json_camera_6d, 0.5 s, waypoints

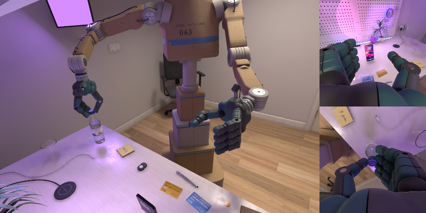R -393 18 968, 6 90 43, -97 16 -20, 19, tips 0 -27 180, 43 18 183, 14 18 183, -14 18 183, -43 18 183. L 165 84 589, -84 42 -34, -50 -35 79, 94, tips 0 61 180, 43 -58 183, 14 -58 183, -14 -58 183, -43 -58 183. Camera 639, -8 -89 -44
{"right": {"position": [-0.393, 0.018, 0.968], "rotation": [0.253, 0.403, -0.880, -0.965, 0.165, -0.202], "gripper": 0.019, "thumb": [0.000, -0.027, 0.180], "index": [0.043, 0.018, 0.183], "middle": [0.014, 0.018, 0.183], "ring": [-0.014, 0.018, 0.183], "little": [-0.043, 0.018, 0.183]}, "left": {"position": [0.165, 0.084, 0.589], "rotation": [-0.218, -0.836, -0.503, -0.498, -0.348, 0.794], "gripper": 0.094, "thumb": [0.000, 0.061, 0.180], "index": [0.043, -0.058, 0.183], "middle": [0.014, -0.058, 0.183], "ring": [-0.014, -0.058, 0.183], "little": [-0.043, -0.058, 0.183]}}

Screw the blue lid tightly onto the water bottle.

{"right": {"position": [-0.393, 0.020, 0.969], "rotation": [0.252, 0.404, -0.880, -0.966, 0.164, -0.201], "gripper": 0.005, "thumb": [0.000, -0.005, 0.172], "index": [0.043, 0.008, 0.180], "middle": [0.014, 0.007, 0.179], "ring": [-0.014, 0.006, 0.178], "little": [-0.043, 0.008, 0.180]}, "left": {"position": [0.166, 0.085, 0.589], "rotation": [-0.218, -0.836, -0.503, -0.498, -0.348, 0.794], "gripper": 0.095, "thumb": [0.000, 0.062, 0.180], "index": [0.043, -0.059, 0.184], "middle": [0.014, -0.059, 0.184], "ring": [-0.014, -0.059, 0.183], "little": [-0.043, -0.059, 0.183]}}
